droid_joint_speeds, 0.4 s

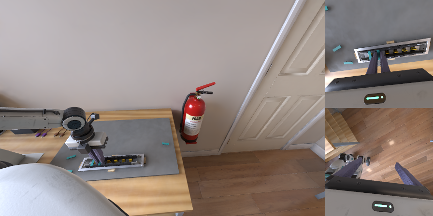R joints -10 109 28 117 -65 97 -145, 341 -377 294, 0 0 -100, 0 -100 0, 128. L joints 61 108 -89 132 78 -65 63, 232 437 48, 0 0 -100, 58 -81 0, 10. Torso joints 338. Base. Head 31 37. Camera 144 45 561, 68 42 -60, 52 -85 0

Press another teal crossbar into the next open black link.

[0.01, 0.01, 0.01, -0.01, 0.01, 0.01, 0.00, 0.00, 0.08, 0.05, 0.04, 0.04, 0.07, -0.09, -0.04, 0.81, -0.006, 0.000, 0.000, 0.000, 0.00, 0.00]
